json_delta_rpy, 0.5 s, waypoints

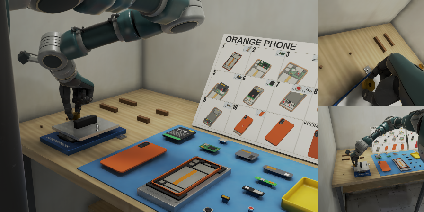R 470 -357 58, 0 1 -100, 62 -79 0, 12, tips 15 28 124, 15 65 126, 7 45 62, -10 43 56, -22 42 51. Base. Camera -471 23 409, 77 -55 -31, -58 -81 1

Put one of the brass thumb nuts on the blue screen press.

{"arm": {"position": {"x": -5.5, "y": 8.1, "z": 0.3}, "rotation": {"roll": 0.1, "pitch": 0.1, "yaw": 0.1}, "grip": 0.15, "thumb": {"thumb_x": 0.3, "thumb_y": -2.4, "thumb_z": -0.1}, "index": {"index_x": -0.1, "index_y": 1.7, "index_z": 0.2}, "middle": {"middle_x": -0.1, "middle_y": -0.5, "middle_z": 0.7}, "ring": {"ring_x": -0.4, "ring_y": -0.5, "ring_z": -0.2}, "little": {"little_x": 0.4, "little_y": 0.0, "little_z": -0.1}}, "base": {"forward": 0.2, "left": -0.5, "turn_left": 0.0}}
